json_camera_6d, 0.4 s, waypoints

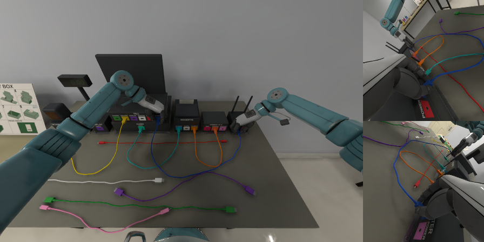R 290 56 616, 1 67 74, -100 4 -3, 9, tips 15 34 124, 20 58 125, 4 57 125. L -110 1 569, 1 66 75, -100 -3 4, 9, tips 15 -34 124, 21 -58 125, 4 -58 126. Base. Head 0 46. Camera 518, 0 -70 -71
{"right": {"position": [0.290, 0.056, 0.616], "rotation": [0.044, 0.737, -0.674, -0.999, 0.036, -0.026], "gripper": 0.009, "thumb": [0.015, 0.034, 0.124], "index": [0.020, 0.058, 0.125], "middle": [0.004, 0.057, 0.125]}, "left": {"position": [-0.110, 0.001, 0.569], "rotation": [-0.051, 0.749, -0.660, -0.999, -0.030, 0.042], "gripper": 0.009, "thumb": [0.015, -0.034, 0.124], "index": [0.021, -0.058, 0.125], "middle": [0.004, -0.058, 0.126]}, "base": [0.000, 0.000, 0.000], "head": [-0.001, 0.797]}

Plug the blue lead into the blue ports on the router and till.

{"right": {"position": [0.293, 0.044, 0.628], "rotation": [0.111, 0.778, -0.618, -0.994, 0.089, -0.066], "gripper": 0.000, "thumb": [0.017, 0.061, 0.113], "index": [0.020, 0.040, 0.117], "middle": [0.005, 0.047, 0.120]}, "left": {"position": [-0.114, -0.010, 0.581], "rotation": [-0.117, 0.786, -0.607, -0.993, -0.082, 0.086], "gripper": 0.000, "thumb": [0.017, -0.061, 0.112], "index": [0.020, -0.040, 0.117], "middle": [0.005, -0.048, 0.121]}, "base": [0.000, 0.000, 0.000], "head": [0.001, 0.797]}
